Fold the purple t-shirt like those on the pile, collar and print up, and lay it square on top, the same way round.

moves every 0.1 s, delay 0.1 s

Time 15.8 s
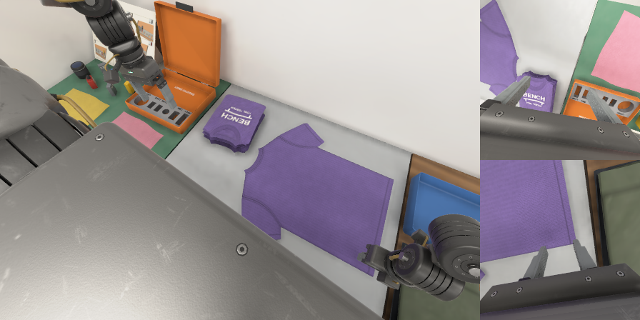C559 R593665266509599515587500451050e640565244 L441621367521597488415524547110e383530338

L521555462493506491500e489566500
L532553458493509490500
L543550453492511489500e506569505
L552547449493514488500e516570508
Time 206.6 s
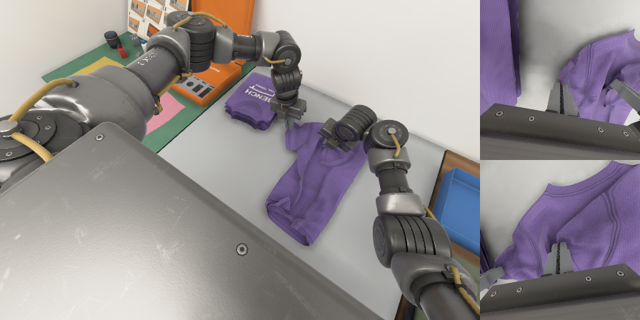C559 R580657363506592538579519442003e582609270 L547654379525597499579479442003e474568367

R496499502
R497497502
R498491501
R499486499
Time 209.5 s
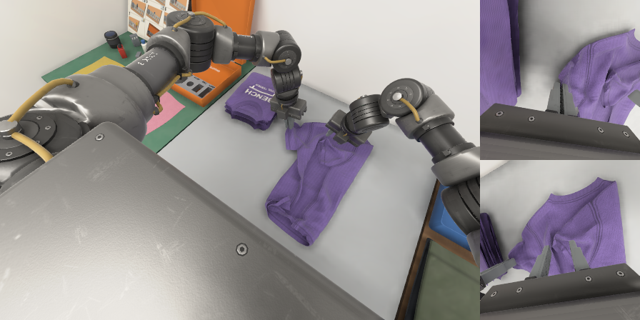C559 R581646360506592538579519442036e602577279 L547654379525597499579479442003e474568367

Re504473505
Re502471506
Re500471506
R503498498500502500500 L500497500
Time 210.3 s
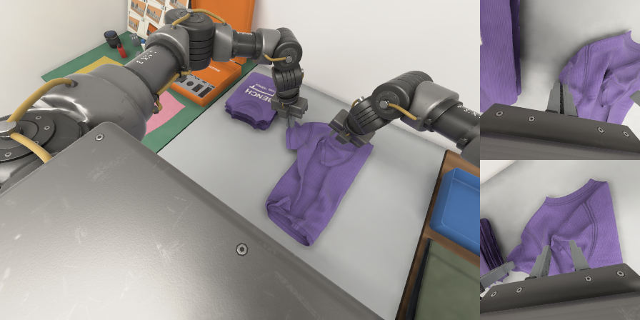C559 R584643357509592538572520434036e607561279 L548650379526597502579480442003e473566367

R517491484500517500500e510494494 L506485496504499500500
R519493482500517501500e512492493 L508485496504499500500
R518493482500517501500e511494493 L510485495504499499500
R520494480499517503500 L512486493504500499500
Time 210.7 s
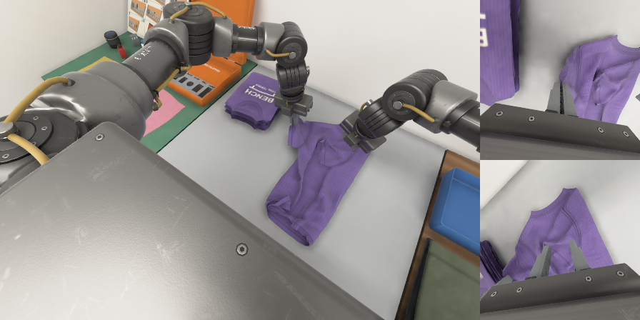C559 R592640351517592535554521419036e612559276 L551645378526596508579483442003e475563367

R519493480499517504500 L514485492504500499500
R520495479499517505500e514492490 L516485491504500500500
R520495479499516505500e514485490 L517486490504499500500
R521495480499516506500e516483488 L518489488504499500500
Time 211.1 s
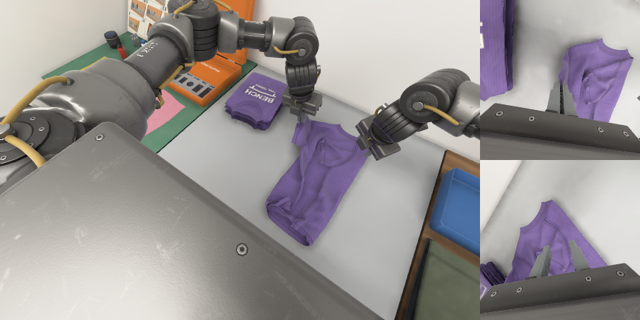C559 R599638343520593530532523408036e618557272 L557639374527595513579486441003e480560366

R521496481499516507500e518488485 L519491488504499499500
R521498482500516508500 L520494488503500499500
R522499483501515508500 L521497488503500498500
R522501483501515508500 L521502487503500498500
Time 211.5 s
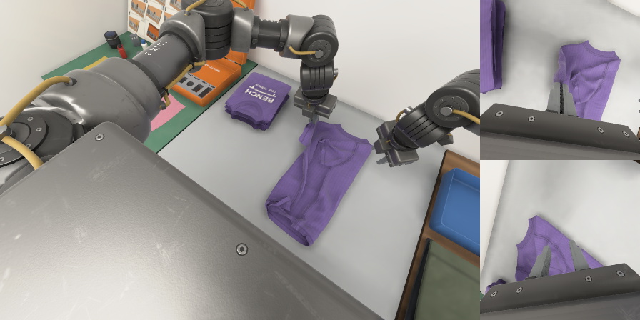C559 R608637335517595526509525403036e625554266 L564636370528594518580488441003e487558364

R522500484502515508500 L522504487504499498500
R521500485503515509500 L523505486504499498500
R521500486504514509500 L524505485504500498500
R521500486504514509500 L524506485503500498500
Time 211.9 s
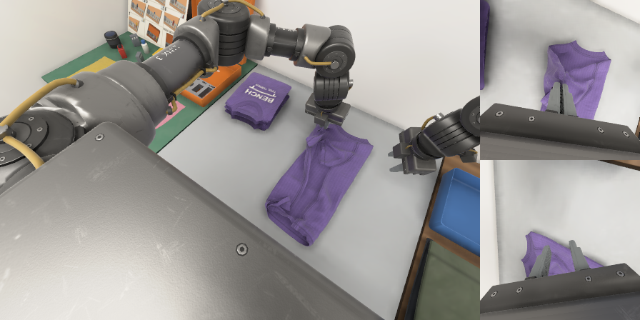C559 R617637329510596526485527405036e633557256 L573637364530593523580489441003e496561360

R521500486505513509500 L525508485503500498500
R521500486506513509500 L526511484503500498500
R521500487506513508500 L526513483503500498500
R522502489506512508500 L526516483
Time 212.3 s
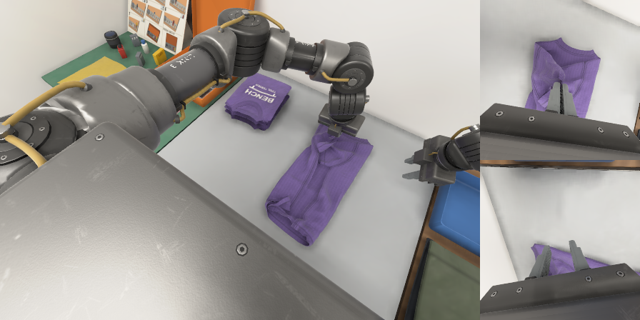C559 R625637324504595532465531412036e641560243 L584641358532591527580489441003e505564353

R521502492505511507500 L524520485501499498500
R519504494505509505500 L522522487501499498500
R515503496504508504500 L518522489
R512503497504506503500 L514518490
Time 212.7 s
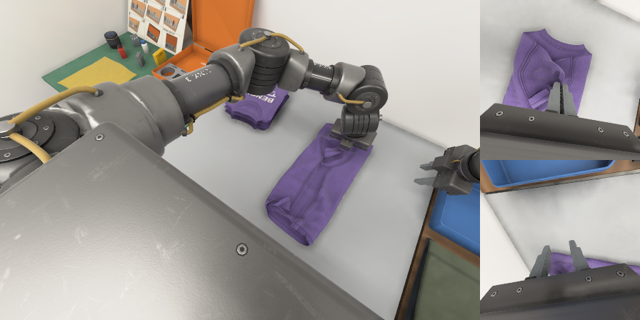C559 R633638321501593538450533420036e644563235 L593649353534590529580489441003e513570346

R509502498503504502500 L511514492500500498500
R506501499502502501500 L507508495
hold
hold
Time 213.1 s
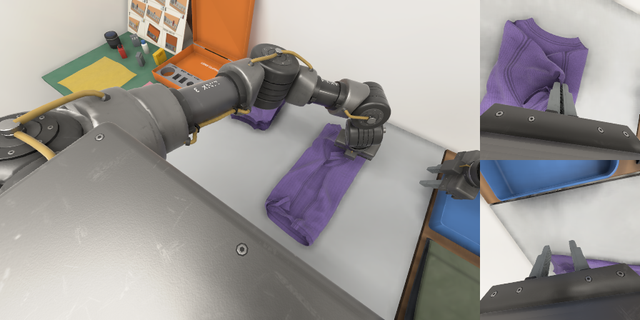C559 R636639320500591541445534424036e645564232 L597654350535589529580488441003e516573343

hold
hold
L502501500
L504502499
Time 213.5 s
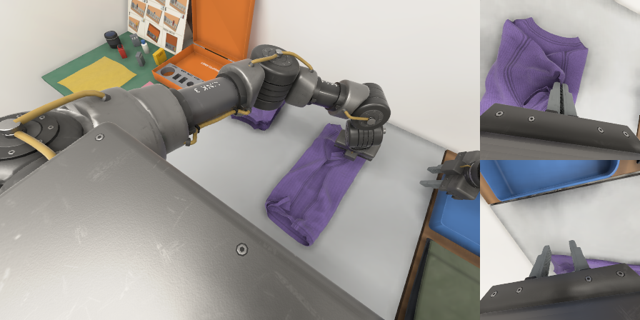C559 R637639320500591541445534424036e645564232 L597654350535589529580487441003e516573343

L506503498500500499500
L507503497
L506503498501500499500
L506503498
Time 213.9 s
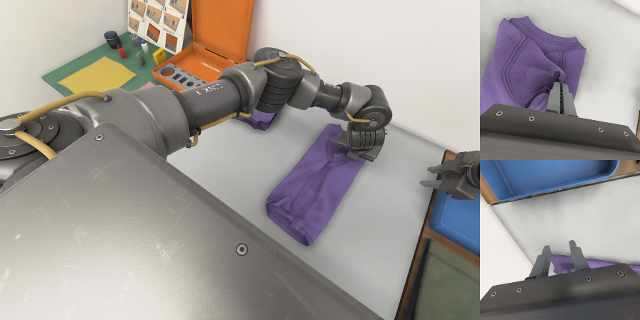C559 R636639320500591541445534424036e645564232 L600655349536589529580487442003e518574340

L505503499500500499500
L504502498
L502501499500500499500
hold
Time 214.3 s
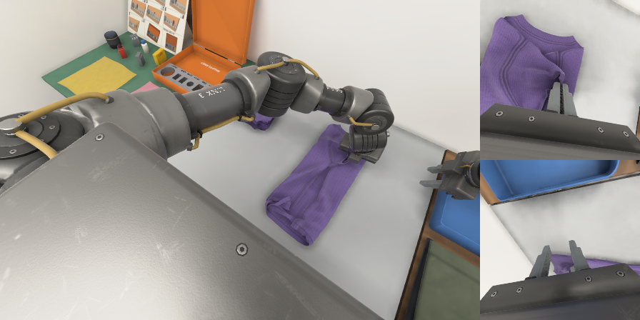C559 R636639320500591541445534424036e645564232 L602656349537588529580486441003e519574339

hold
hold
L500500499500500500533
L501500498
L503500497
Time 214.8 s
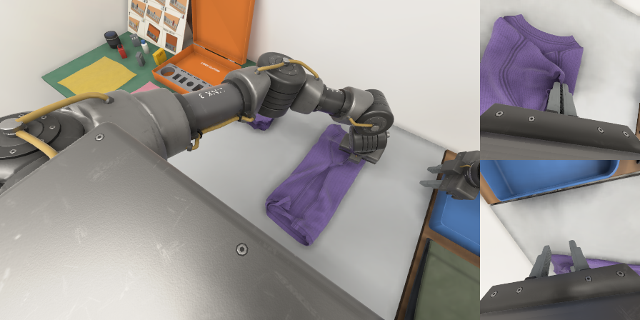C559 R636639320500591541445534424036e645564232 L602657349537588529580486442003e519574339

L503499498
L503497498
L501491498
L499485498
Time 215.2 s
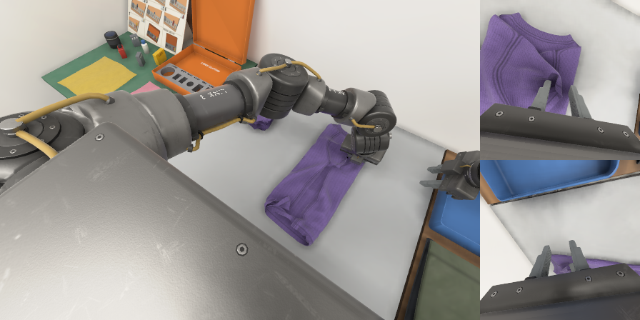C559 R636639320500591541445534424036e645564232 L603656348537588529580486442036e520574338

L494481500
L489478502e490484515
L484478504
L481480504
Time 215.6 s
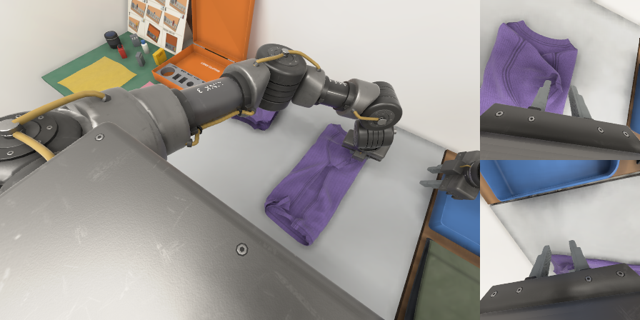C559 R636639320500591541445534424036e645564232 L600648348537588529580486441036e516568343

L487488502
hold
L499500500
hold
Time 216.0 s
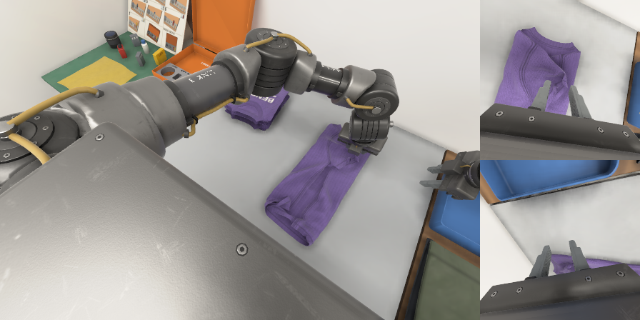C559 R637639320500591541445534424036e645564232 L596644348537588529580486442036e514566346

hold
R492500497499501501476 L492499499499497501476
R484500495498501501500 L484497498497492502500
R476500492497501502500 L477496497496488504500
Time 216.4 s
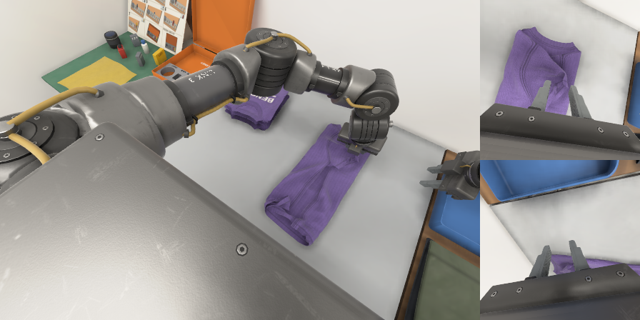C559 R635639319500592540444533424036e645564232 L594644348535589530582486444036e513566347

R471500491496501502500 L473495496495485505500e498493503
R469501490496501502500 L470496495495484505500e500486503
R470501490496501502500 L470497495494484505500e499484504
R470502490496500502500 L471498494494484505500e499487503
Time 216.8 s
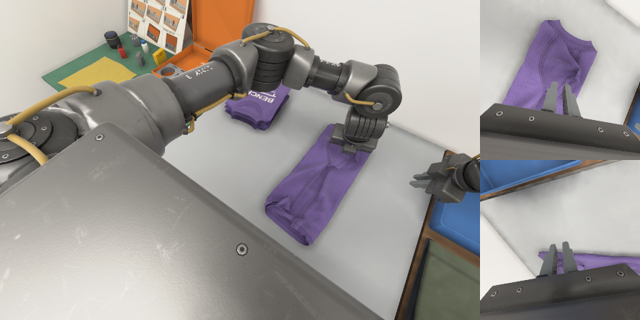C559 R624639315498593536442528424012e644565234 L583642346524592529592488462012e512562348

R470502491495500502500 L473498493493483504500e497487504
R470502492495501503500 L474498492493483504500e497486504
R471502493496501503500 L474499492493484504500e497488504
R470502493496501502500e494498513 L476499490493484504500e497488505
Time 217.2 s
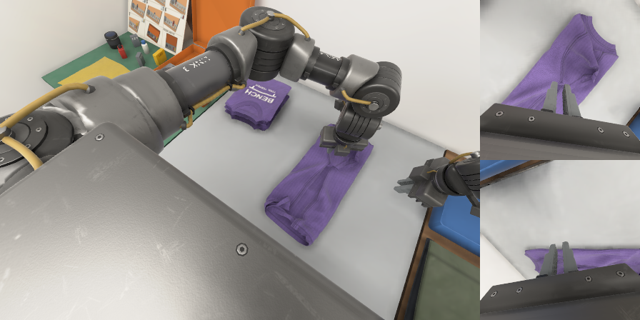C559 R612640312495595530440521423012e642565239 L572641343513596525599490486012e511557350

R471503493496501502500e494493515 L478499489493484503500e496488504
R471502493496501502500e493493516 L479500488493484502500e495488504
R471503493496501503500e492493517 L479500488493484502500e494490504
R471503494495500503500e492491517 L481501487492483502500e494490505
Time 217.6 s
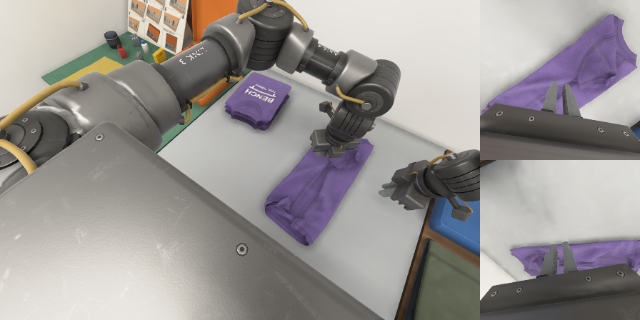C559 R600641309493597525439516423012e639563245 L563641339505598517599493509012e509553352

R473504494495500502500e491495517 L482501487492484501500e492491506
R473504495496501502500e490501516 L483503486492484501500e491493507
R472506494496501503500e489504516 L482504486492484501500e490494507
R473506495496501503500e489499517 L484505486492484500500e491496507
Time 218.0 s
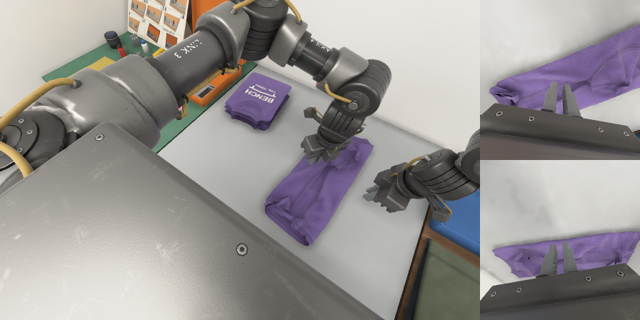C559 R589643307490598519437509423012e636562251 L556642334501600507595497532012e506550354

R473507496496500503500e488495518 L484506486492484500500e487502509
R473508496496500502500 L484508486492484499500
R473508496496500502500 L484510485492484499500
R473508497496501502500 L485510485493484498500
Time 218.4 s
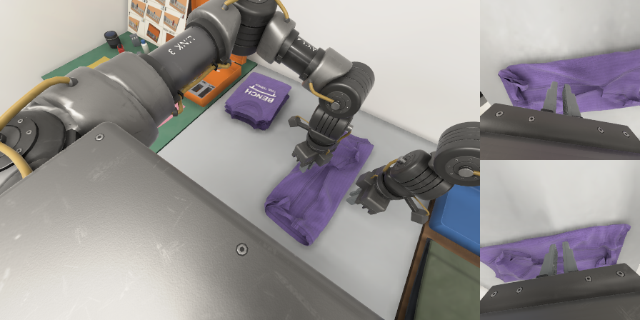C559 R578646305487598514437503422012e631562258 L550645328501600497585501552012e500552358

R474509497496501503500 L485510484493484498500
R475510497496501503500 L486510484493484498500
R476511497496500503500 L487512485493485498500
R480516497497500502500 L490517489494488498500
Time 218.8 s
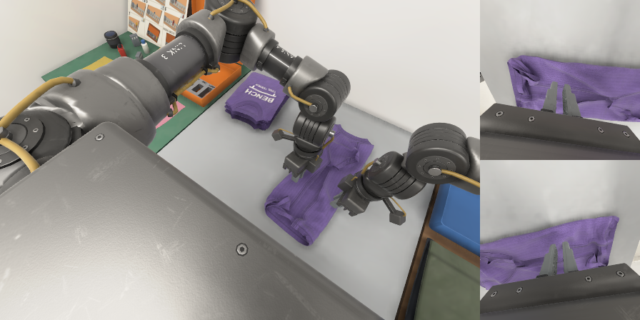C559 R568649304484598508436496423012e625566264 L544649322506599488571505570012e492560362

R486521497498500501500 L494523494496492498500
R493523498 L499524498498496499500
R498521498 L500521500
R499513499 L501513500
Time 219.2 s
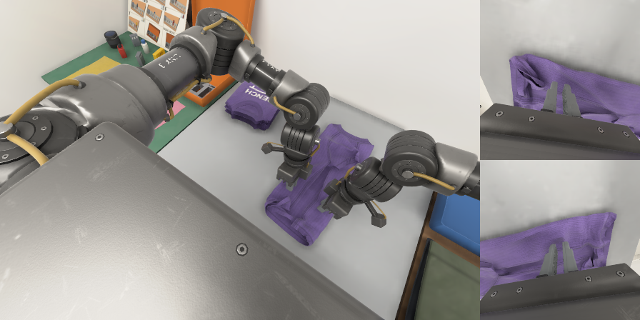C559 R563658303482598506436493423012e622573265 L542657319509598484564507576012e489568362

R499505500500500500500
hold
hold
hold
